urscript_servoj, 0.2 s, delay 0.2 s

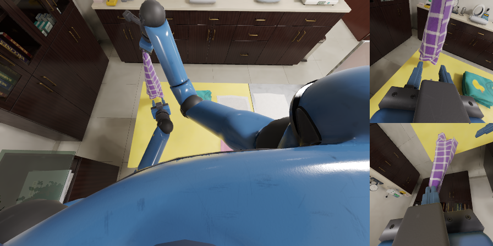R joints -17 43 100 1 -111 142, 667 -34 1306, 51 17 -85, -74 59 -32, 2. L joints -40 -2 101 -48 -52 54, 548 -8 1061, 91 0 -41, 0 -100 0, 43. Torso joints 833. Base. Camera 87 -19 1740, 38 -13 -91, -31 -95 0
servoj([-0.2969, 0.7562, 1.7416, 0.0114, -1.9362, 2.4756]) # right
rq_move(251) # right
servoj([-0.7015, -0.0276, 1.7637, -0.8450, -0.9048, 0.9392]) # left
rq_move(139) # left
set_torso([0.833])
set_base([0.000, 0.000, 0.0000])

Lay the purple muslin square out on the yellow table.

servoj([-0.2964, 0.7561, 1.7416, 0.0127, -1.9360, 2.4768]) # right
rq_move(255) # right
servoj([-0.7742, 0.1221, 1.5422, -1.0500, -1.0455, 1.2073]) # left
rq_move(122) # left
set_base([0.000, 0.000, 0.0006])
